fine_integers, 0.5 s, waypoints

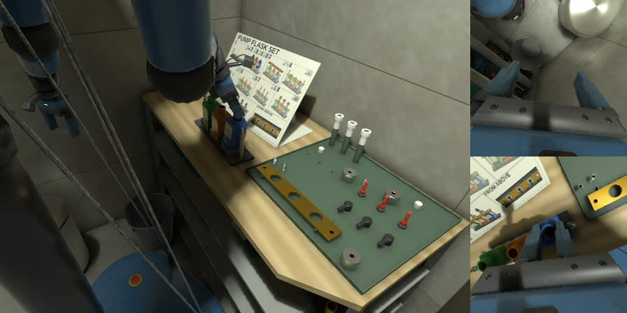R 475 6 877, 38 -22 -90, -58 -81 -5, 26. L 144 510 744, 0 0 -100, -30 95 0, 94. Base. Camera -111 -480 1290, 61 51 -61, 66 -75 2
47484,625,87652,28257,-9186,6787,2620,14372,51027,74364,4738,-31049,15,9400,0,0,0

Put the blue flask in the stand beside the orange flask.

47038,1387,86806,27753,-8911,7280,1623,14367,51015,74378,4738,-31051,12,9400,0,-2,-2
